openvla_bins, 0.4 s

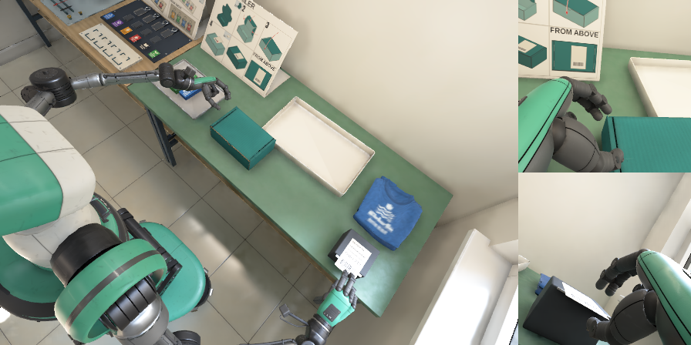R 257 332 856, 50 -34 80, 44 -70 -57, 36, tips 15 21 124, 24 72 125, 6 72 125, -10 40 66, -22 39 59. L -140 -271 1054, 53 67 52, -52 74 -42, 45, tips 15 -17 124, 23 -77 125, 6 -77 125, -10 -40 66, -21 -39 59. Base. Camera 974, 11 -43 -89

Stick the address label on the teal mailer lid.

137 121 145 135 133 126 60 128 132 128 128 123 128 128 123 128 128 128 128 128 128 128 128 128 128 128 128 128 86 128 124 128 128 132 128 128 133 128 128 128 128 128 128 128 128 128 128
